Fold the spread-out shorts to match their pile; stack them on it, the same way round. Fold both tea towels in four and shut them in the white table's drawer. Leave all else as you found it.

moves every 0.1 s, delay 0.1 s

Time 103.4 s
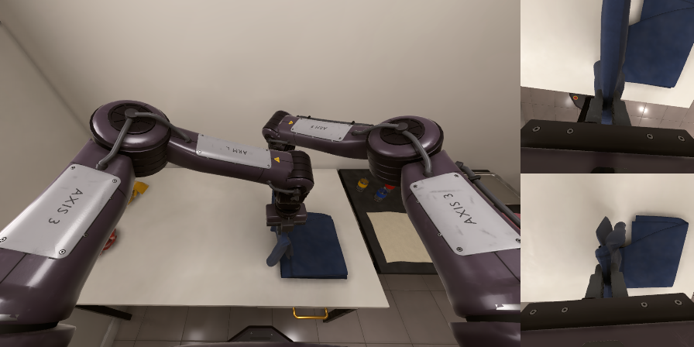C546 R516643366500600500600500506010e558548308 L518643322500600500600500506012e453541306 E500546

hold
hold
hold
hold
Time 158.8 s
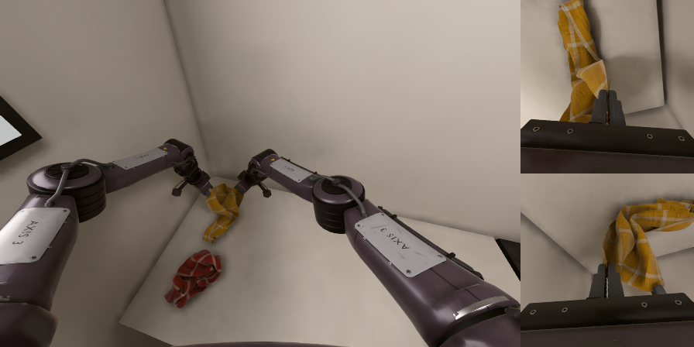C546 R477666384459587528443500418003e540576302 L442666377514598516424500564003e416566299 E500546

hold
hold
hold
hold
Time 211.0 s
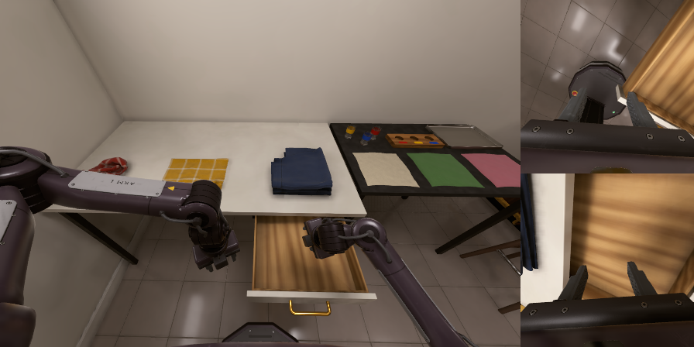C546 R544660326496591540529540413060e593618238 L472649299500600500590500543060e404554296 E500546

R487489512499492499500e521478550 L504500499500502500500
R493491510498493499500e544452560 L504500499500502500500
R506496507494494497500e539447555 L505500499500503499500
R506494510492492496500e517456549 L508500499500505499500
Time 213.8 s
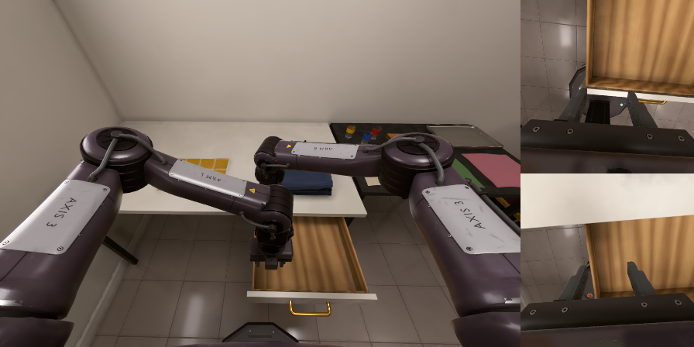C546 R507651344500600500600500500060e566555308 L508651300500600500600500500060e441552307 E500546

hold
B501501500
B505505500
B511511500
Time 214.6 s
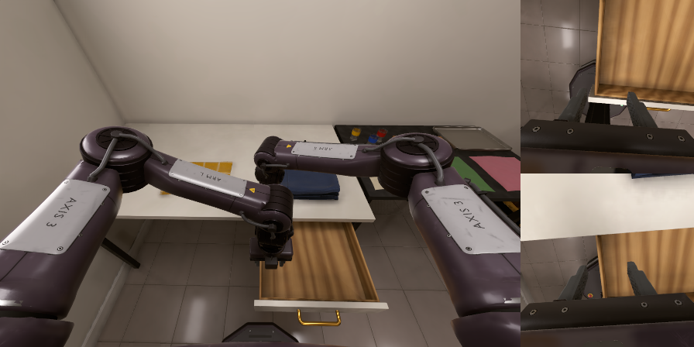C546 R507651344500600500600500500060e567555307 L507651300500600500600500500060e442552307 E500546

B535534500
R500499499 B538538500
B541542499
B544544499
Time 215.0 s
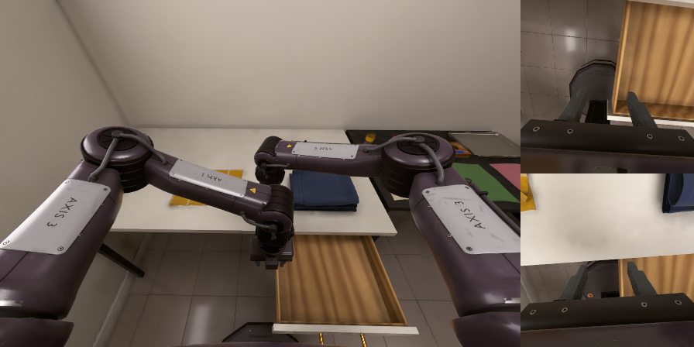C546 R507651344500600500600500500060e568555306 L508651300500600500600500500060e443552306 E500546

B547546500
B548547501
B548548500
B548548499
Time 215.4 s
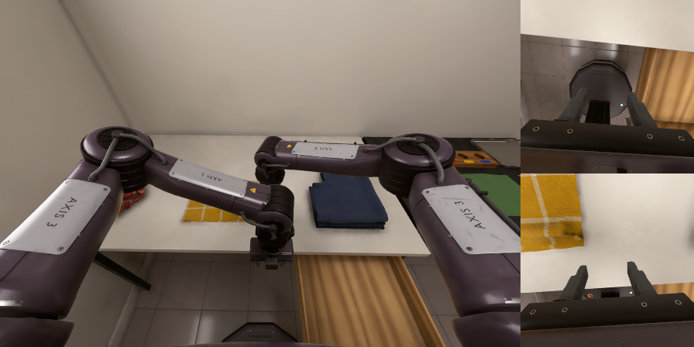C546 R507651344500600500600500500060e569555305 L508651300500600500600500500060e444552305 E500546

B547548499
B547547500
B545545500
B542542500
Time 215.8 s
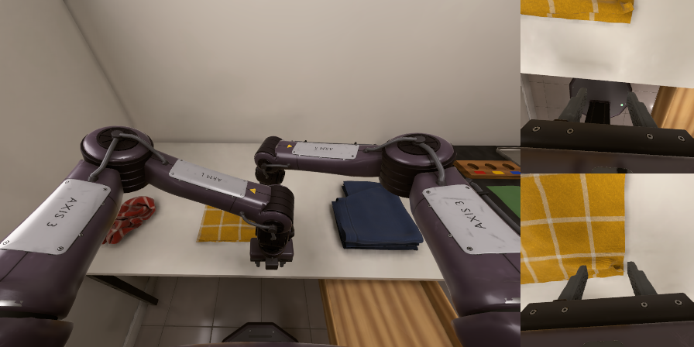C546 R507651344500600500600500500060e569555306 L508651300500600500600500500060e444552305 E500546

B539539500
B536535500
B532531500
B527527500
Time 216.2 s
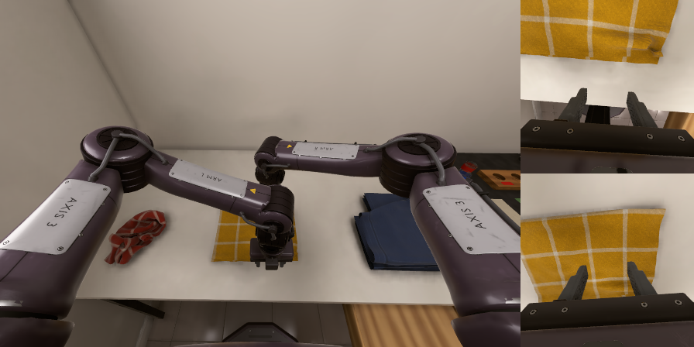C546 R508651343500600500600500500060e569555306 L508651299500600500600500500060e444552305 E500546

B522523500
B517517500
B512512500
B507507500
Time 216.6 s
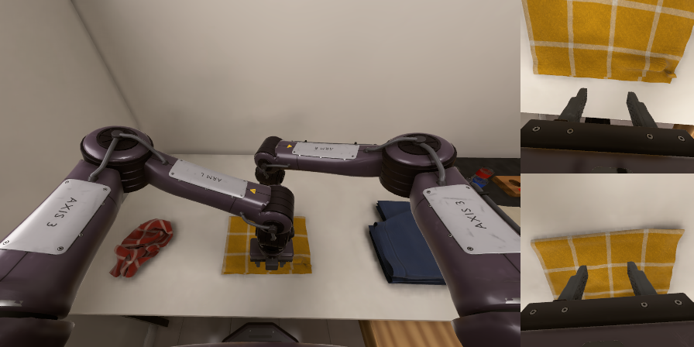C546 R508651343500600500600500500060e568555307 L508651299500600500600500500060e443552306 E500546

hold
hold
hold
L500500500
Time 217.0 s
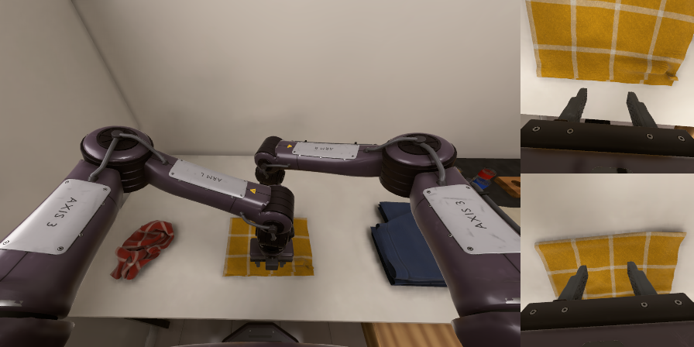C546 R507651344500600500600500500060e567555308 L508651299500600500600500500060e441552307 E500546

hold
hold
hold
hold
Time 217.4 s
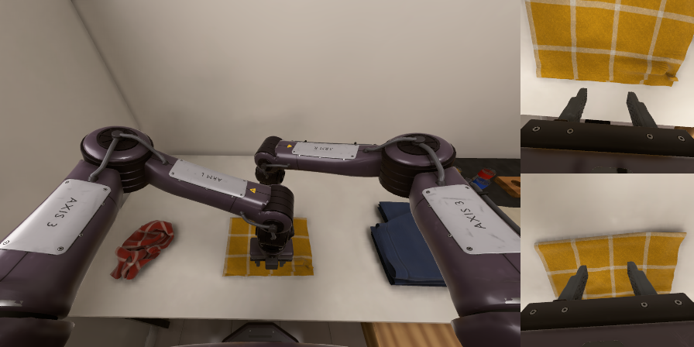C546 R507651344500600500600500500060e567555308 L508651300500600500600500500060e442552307 E500546

hold
hold
R501504501 L500504501
R501509503 L500509503
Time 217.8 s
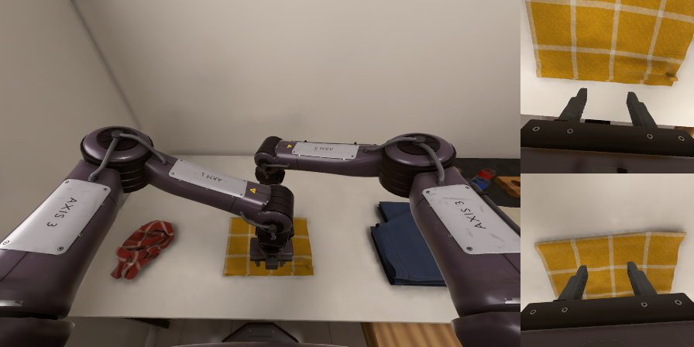C546 R507651344500600500600500500060e566555308 L508651300500600500600500500060e441552308 E500546

R502515504 L500515504
R502519505500501500500 L499519505500501500500
R502521504 L500521504
R501521502 L500521502
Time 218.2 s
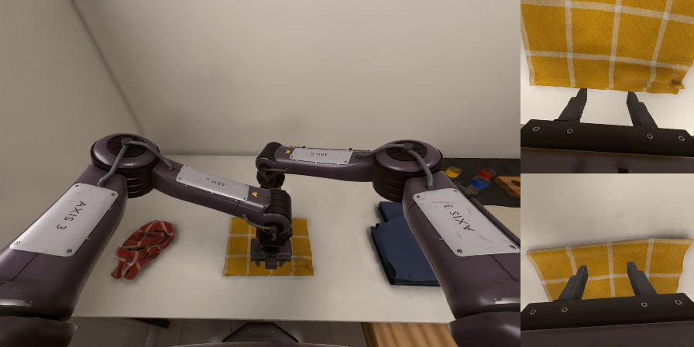C546 R508659346500600500600500499060e564558308 L508659302500600500600500499060e442556307 E500546

R500520501 L500522500
R500520499 L500520500
R500516499 L499516499
R500512499 L500512499500501500500
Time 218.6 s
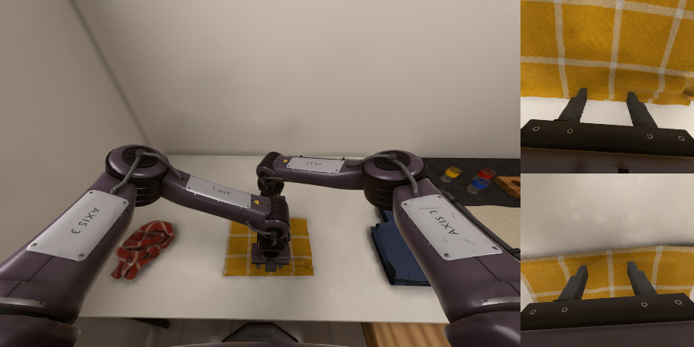C546 R508667347500600500600500499060e562564308 L508667303500600500600500499060e444561307 E500546

R500505499 L500506499
hold
hold
hold
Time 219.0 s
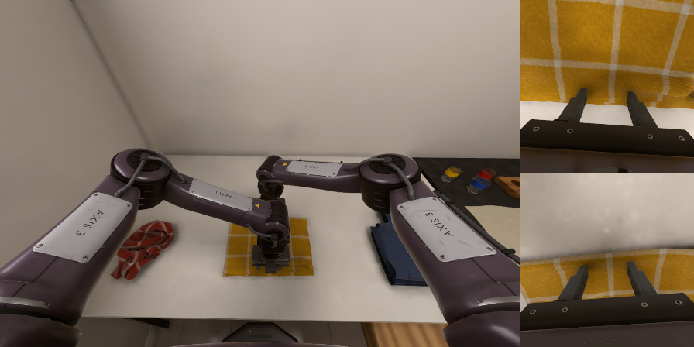C546 R509670347500600500600500499060e561566307 L508671303500600500600500499060e445563307 E500546

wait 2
R500502499 L499502499
R500504499 L499504499
R500505498 L500505499
R500505499 L500505499
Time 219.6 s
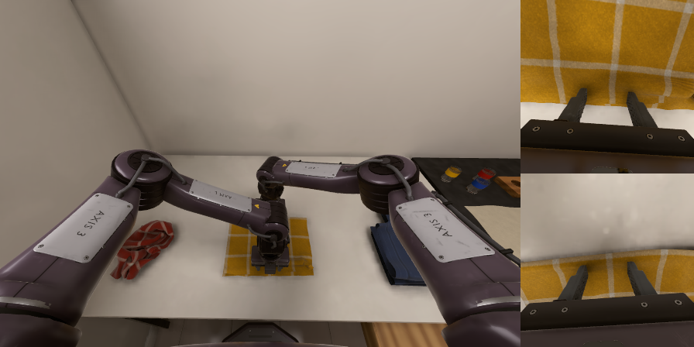C546 R508672347500600500600500499060e561566307 L508672303500600500600500499060e445564307 E500546

R500503499
hold
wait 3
R500501499500500500497 L500501500500500500497
R500501499500500500496 L500502500500500500508
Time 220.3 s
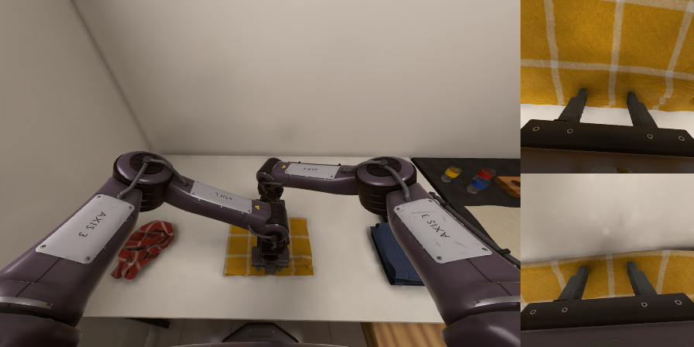C546 R508673347500600500600500499060e560567307 L508673303500600500600500499060e445565307 E500546

R500501499500500500508
hold
L499502499501500500497
R500501499500500500497
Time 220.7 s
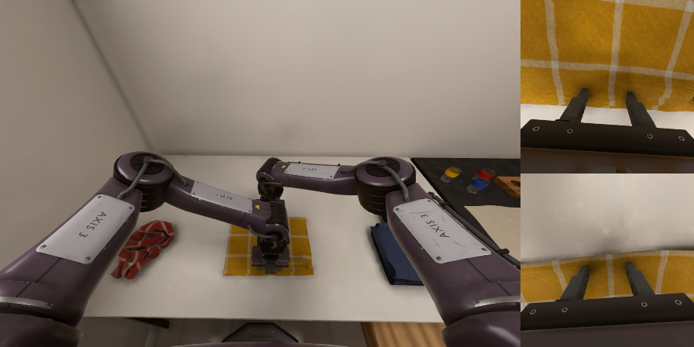C546 R508673347500600500600500499056e560567307 L508673303500600500600500499058e445565307 E500546

hold
L499502499500500500508
hold
R500501498500500500508 L499502499500500500497
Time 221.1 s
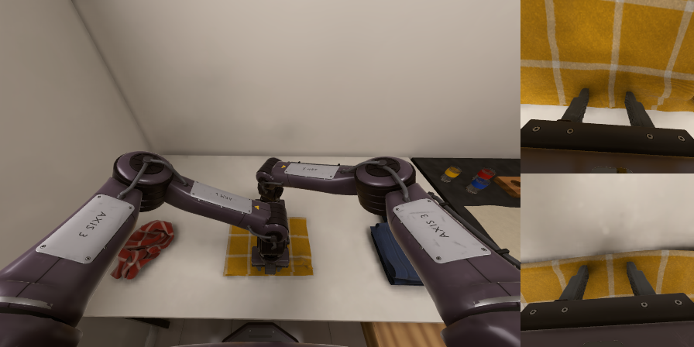C546 R508673347500600500600500499055e560567307 L508673303500600500600500499054e445565307 E500546

R500501498500500500497
hold
hold
R500501499500500500497 L500502499500500500497
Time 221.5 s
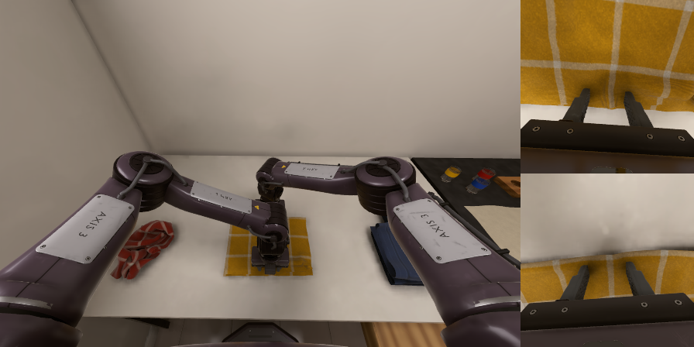C546 R508673347500600500600500499051e560567307 L508673303500600500600500498052e445565307 E500546

R500501499500500500497
L500502499500500500497
hold
L499502499500500500497
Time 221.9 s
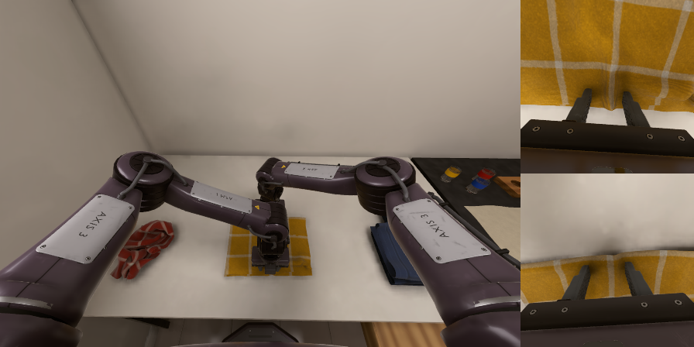C546 R508673347500600500600500499052e560567307 L508673303500600500600500498046e445565307 E500546

hold
R501501498500500500497 L499502499500500500497
hold
R500501498500500500497 L500502500501500500497
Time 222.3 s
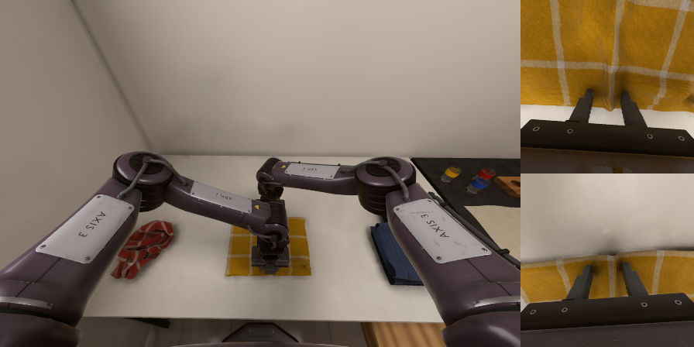C546 R508673347500600500600500499044e560567307 L508673303500600500600500498041e445565307 E500546

hold
R500501499500500500497 L499502499500499500497
hold
R500501498500500500497 L499502499500500500497
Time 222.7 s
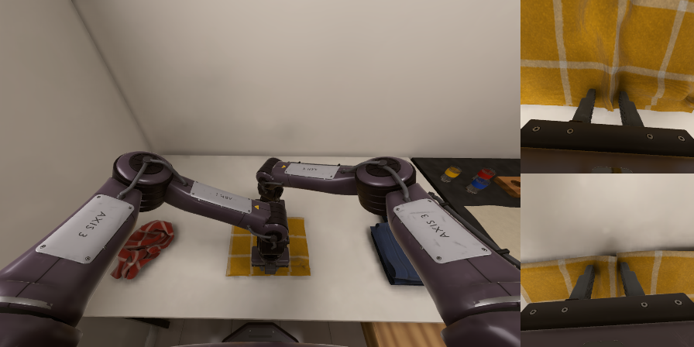C546 R508673347500600500600500499039e560567307 L508673303500600500600500499035e445565307 E500546

hold
R500501499500500500497 L500502499500500500497
hold
R501501498500500500497 L500502499500500500497
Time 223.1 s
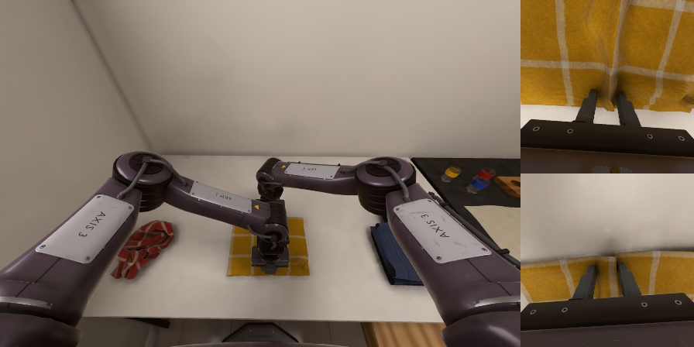C546 R508673347500600500600500499033e560567307 L508673303500600500600500499030e445565307 E500546

hold
R500500499500500500497 L499501499501500500497
R500499499 L499499499
R500498499500500500497 L499499499500500500497
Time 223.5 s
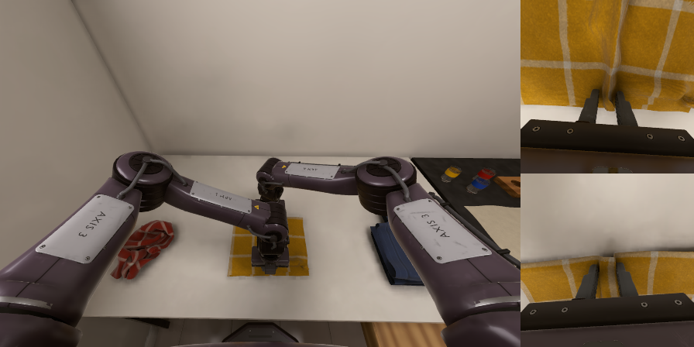C546 R508673347500600500600500499027e560567307 L508673303500600500600500499024e445565307 E500546

hold
R500499498500500500497 L500499499500500500497
hold
R500499499500500500497 L500500499500500500497
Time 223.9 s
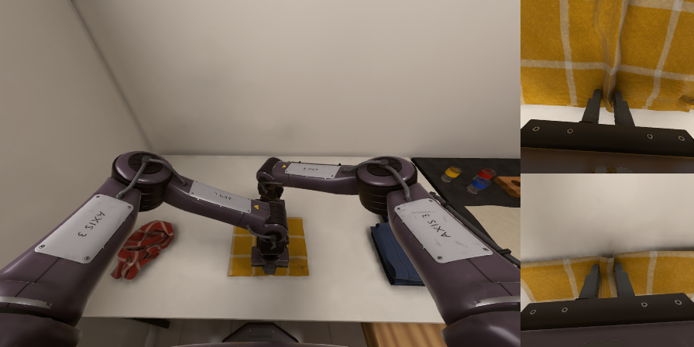C546 R508673347500600500600500499021e560567307 L508672303500600500600500499018e445565306 E500546

hold
R500499499500500500497 L500500500500500500497
L500498500
R500495499500500500497 L500495499501500500497
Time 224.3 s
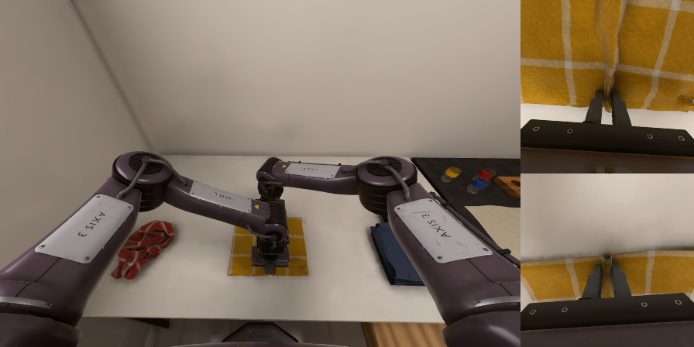C546 R508672347500600500600500499015e560567307 L508673303500600500600500499013e445565307 E500546

R500490499 L500491499
R500485499500500500497 L500486499500500500497
R500482498 L500482498
R500481498500500500497 L499481498500500500497
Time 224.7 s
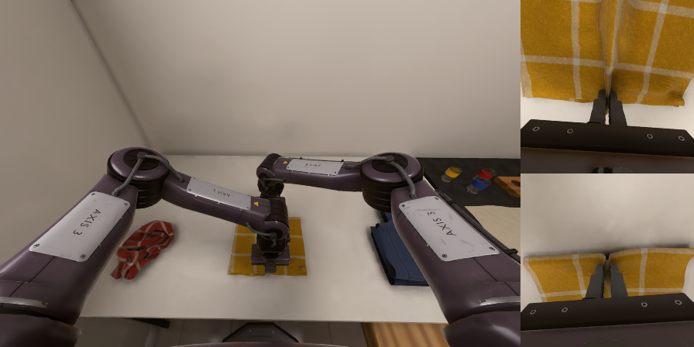C546 R508668347500600500600500499009e561565307 L508668303500600500600500499004e444563307 E500546

R500481499 L500481499e500487501
R500480499 L500481499
R500481499 L500481499500500500506
R500486499500500499497 L499485499
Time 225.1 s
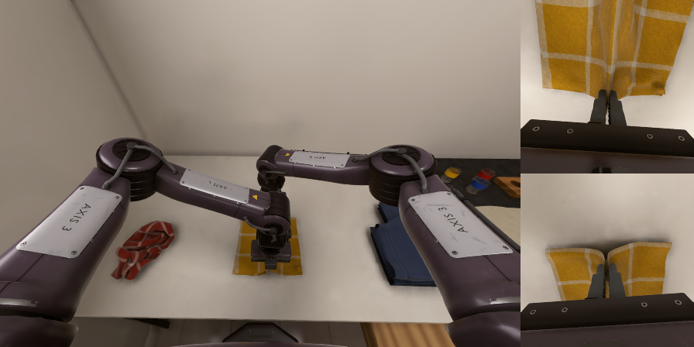C546 R509660347500600500600500499005e564561308 L508660303500600500600500499004e443558307 E500546

R500490499 L499490499
R500494498500500500500 L499495499
R500497498500500500506
R500499499
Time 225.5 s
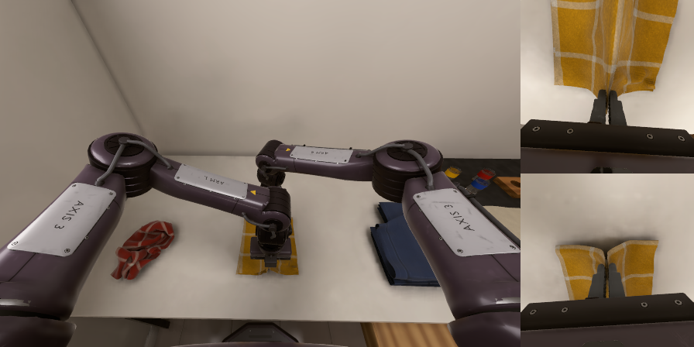C546 R509657347500600500600500499004e564559308 L508657303500600500600500499004e442555307 E500546

hold
hold
hold
hold
R500495499 L500495499
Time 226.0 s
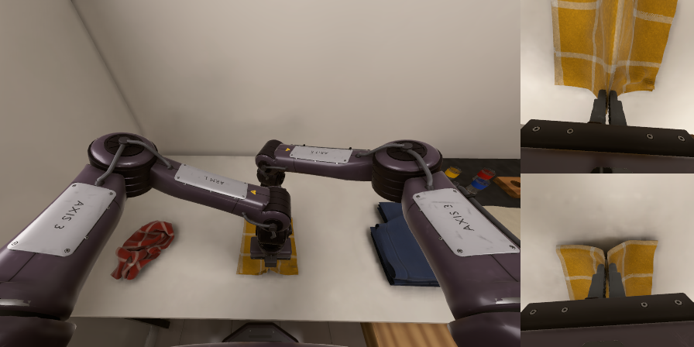C546 R509657347500600500600500499005e564558308 L508657303500600500600500499004e442555307 E500546

R500490499 L500490499
R500483498 L500484499
R500479498e500485501 L500480498
R500478499e500479500 L500478499e497486501
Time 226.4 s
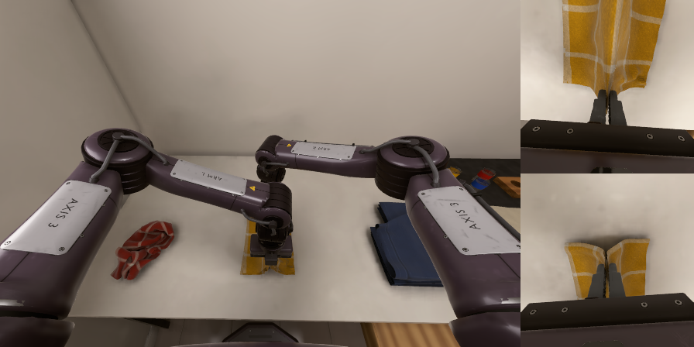C546 R508653347500600500600500499005e565556308 L508653303501600500600499499004e441553307 E500546

R499478499e499481500 L499477499e501479499
R500477499500500500500e499482499 L500477499e503474498
R500478499e499481499 L500479499e502479497
R500478499e499483498 L500478499e500480497
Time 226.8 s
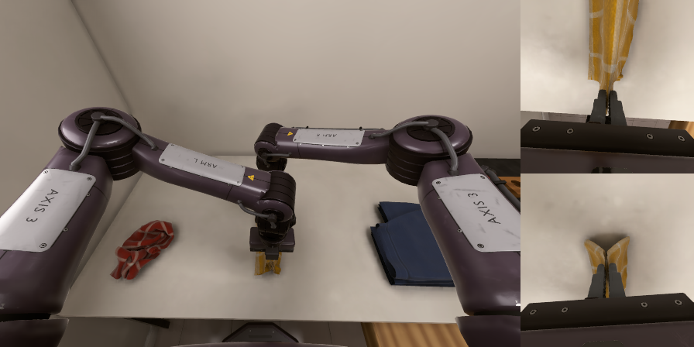C546 R509641347500600500600500499005e566547308 L508641303500600500600500499004e441544307 E500546

R500479499e499487498 L500479499e500477496
R500482498e499490499 L500483499e500483496
R500487499e498492499 L499487499
R499493499e498494499 L499493499
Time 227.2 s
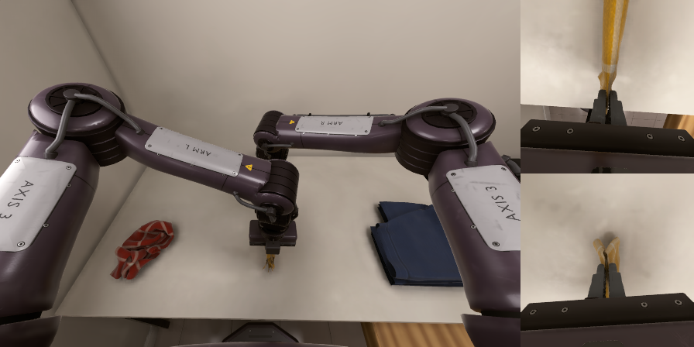C546 R509633347500600500600500499005e566540307 L508633303500600500600500499004e441535305 E500546

R499498499
hold
hold
hold
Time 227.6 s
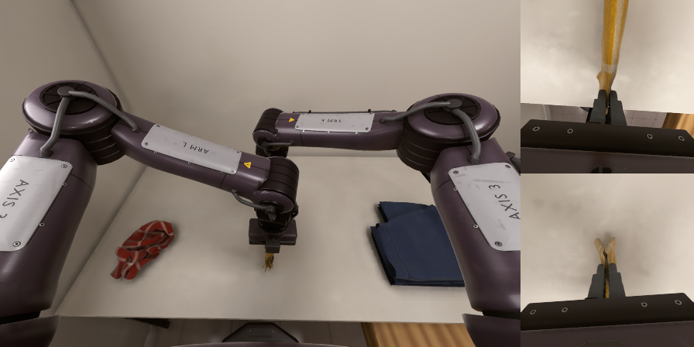C546 R508632347500600500600500499005e566538307 L508632303500600500600500499004e440534305 E500546

hold
hold
hold
B498498500
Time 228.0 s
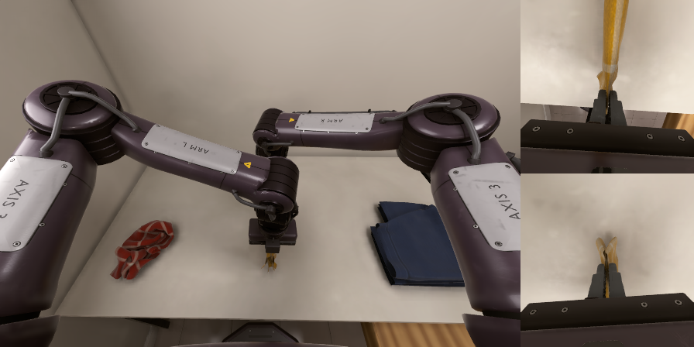C546 R508632347500600500600500499005e566538307 L508632303500600500600500499004e440534305 E500546

B491493500
B481485500
B471477500
B463471500
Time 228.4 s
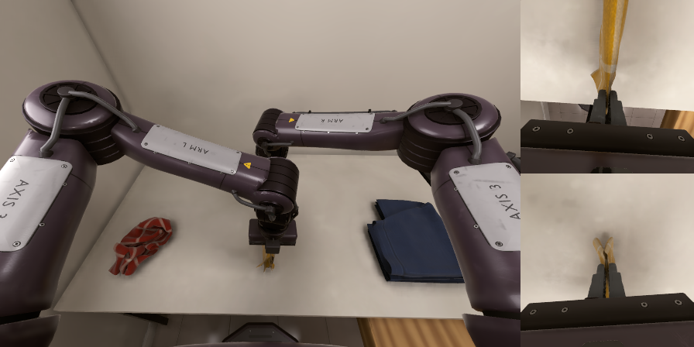C547 R509632346501600499600499499005e566538306 L509632302501600499600499499004e440534305 E500546

B456466500
B452463500
B451461500
B451462500
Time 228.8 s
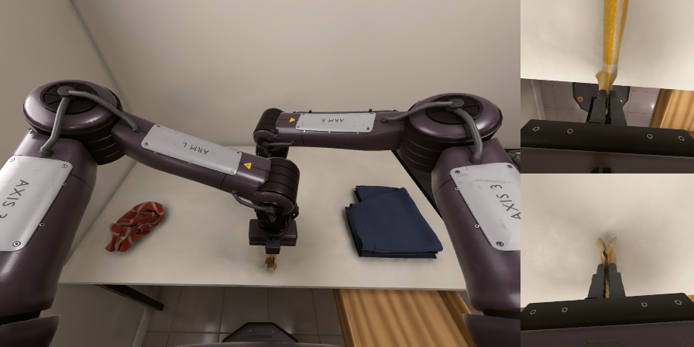C546 R508632347500600500600500499005e564538310 L508632303500600500600500499004e438534308 E500546

B453463500
B457466500
B463471500
B470477499
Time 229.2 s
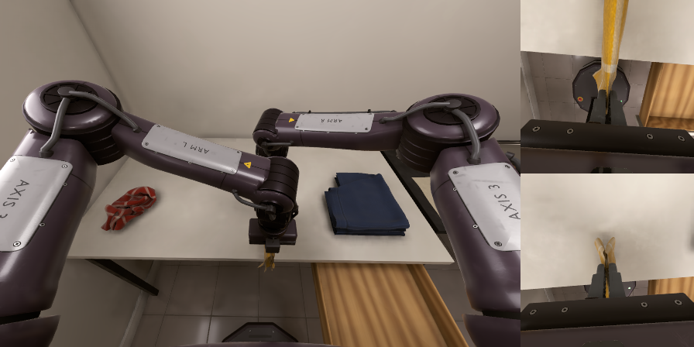C546 R508632347500600500600500499005e564538310 L508632303500600500600500499004e438534308 E500546

B479484499
B490492500
B497496501
B498493500
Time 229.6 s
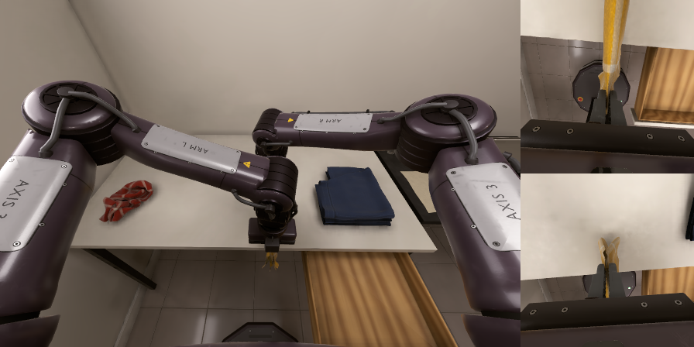C546 R508632348500600500600500499005e564539309 L507632304500600500600500499004e438534307 E500546

B496485500
B493475500
B490467500
B487460499
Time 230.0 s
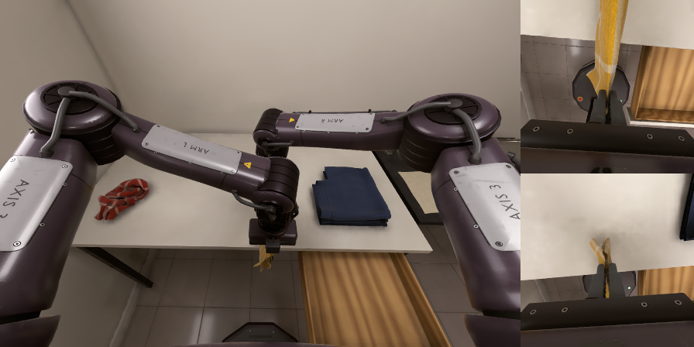C546 R510632346501600500600499499005e566538306 L509632302501600500600499499004e440534305 E500546

L502499499500500501500 B485454499
B484449500
B483445501
B482441500
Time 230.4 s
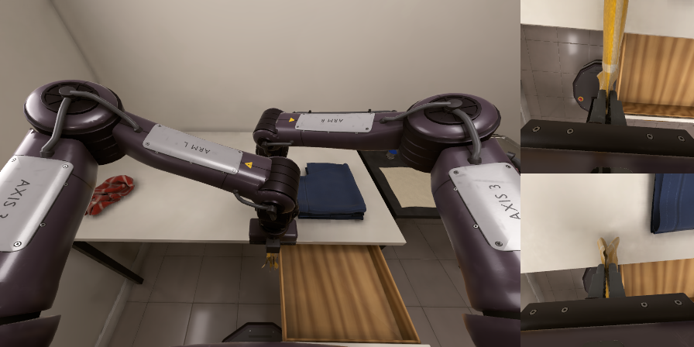C546 R509632347500600500600500499005e563538308 L508632303500600500600500499004e438534306 E500546

B481439500
B481438500
B481437500
B481438499
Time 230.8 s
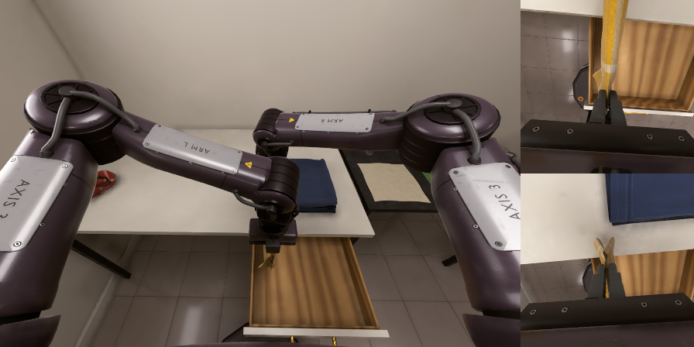C546 R508632347500600500600500499005e562538308 L508632303500600500600500499004e437534306 E500546

B482441500
B483444500
B484448500
B485453500
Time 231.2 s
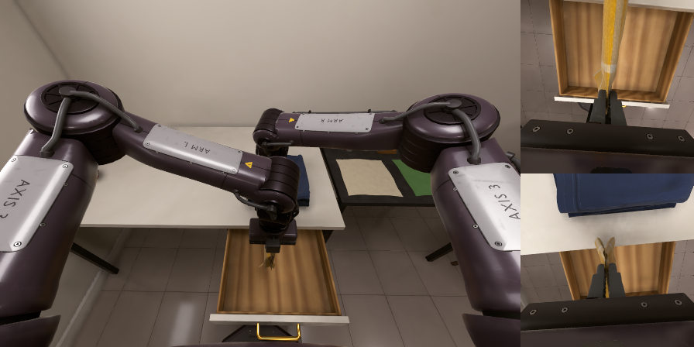C546 R508632347500600500600500499005e565538307 L508632303500600500600500499004e440534305 E500546

B488460500
B490467500
B492474500
B494481500
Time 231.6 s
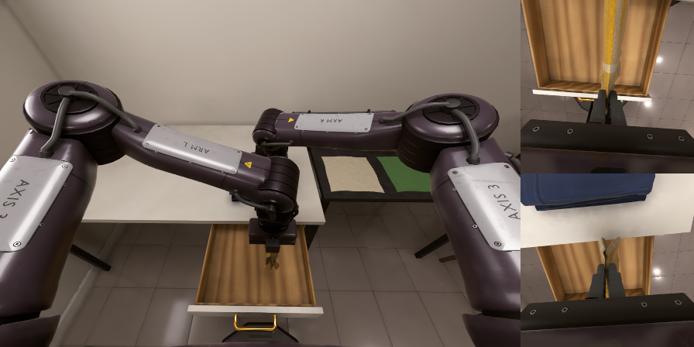C546 R508632347500600500600500499005e563538308 L507632303500600500600500499004e438534306 E500546

B497490500
hold
hold
hold
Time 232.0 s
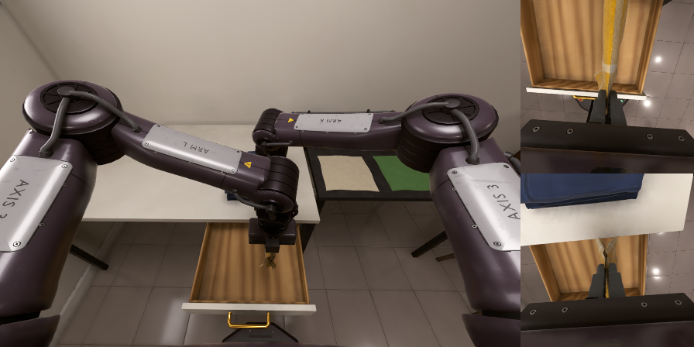C546 R508632347500600500600500499005e565538307 L507632303500600500600500499004e439534305 E500546

hold
hold
hold
hold
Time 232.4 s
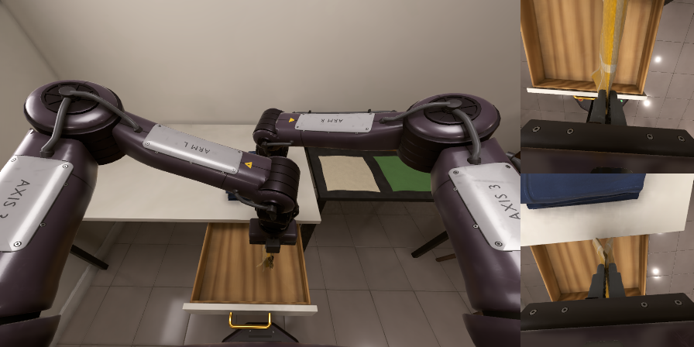C546 R508632347500600500600500499005e566538307 L508632303500600500600500499004e440534305 E500546

hold
hold
hold
hold
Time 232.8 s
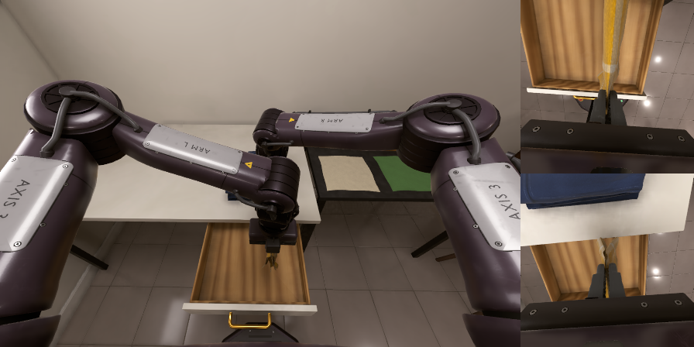C546 R508632347500600500600500499005e566538307 L508632303500600500600500499004e440534305 E500546

hold
hold
hold
hold
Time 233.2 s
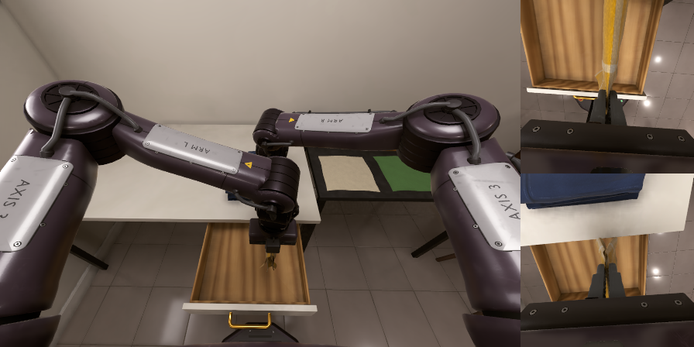C546 R508632347500600500600500499005e566538307 L508632303500600500600500499004e440534305 E500546

hold
hold
hold
hold
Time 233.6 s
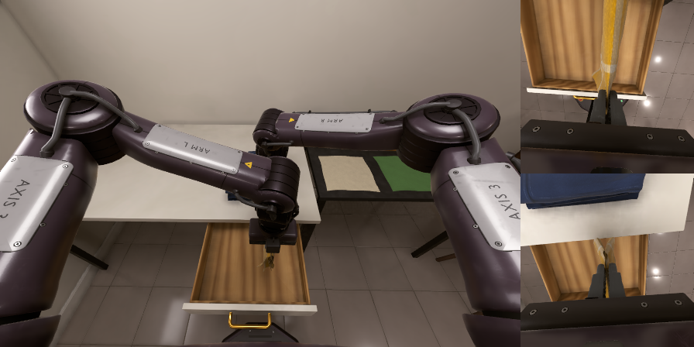C546 R508632347500600500600500499005e566538307 L508632303500600500600500499004e440534305 E500546

hold
hold
hold
hold
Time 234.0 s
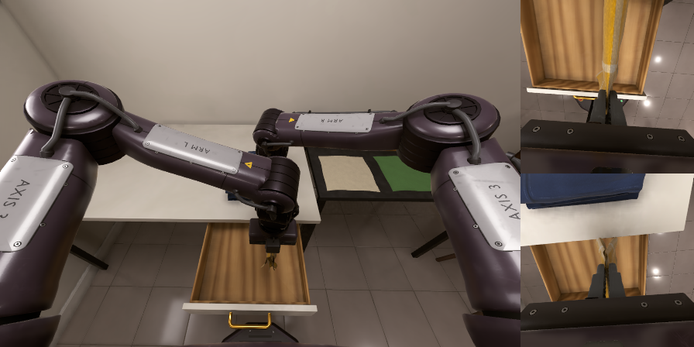C546 R508632347500600500600500499005e566538307 L508632303500600500600500499004e440534305 E500546

hold
hold
hold
hold
